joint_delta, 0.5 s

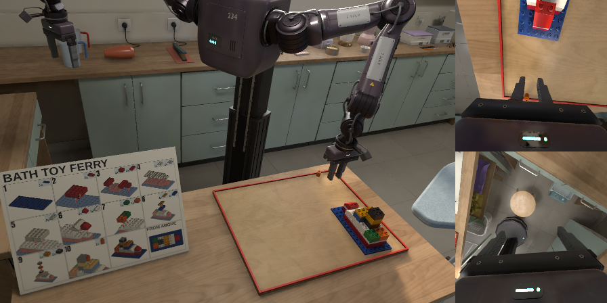R joints -34 140 25 90 -68 40 124, 512 -369 361, 0 0 -100, 0 -100 0, 110. L joints 58 130 -117 124 -35 -8 -47, 79 491 80, 0 0 -100, 85 -53 0, 25. Torso joints 849. Base. Camera 1053 685 779, -68 -46 -57, -60 79 8

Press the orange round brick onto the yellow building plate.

R498501500498501500500500 L472492338562671407459500 B500500500
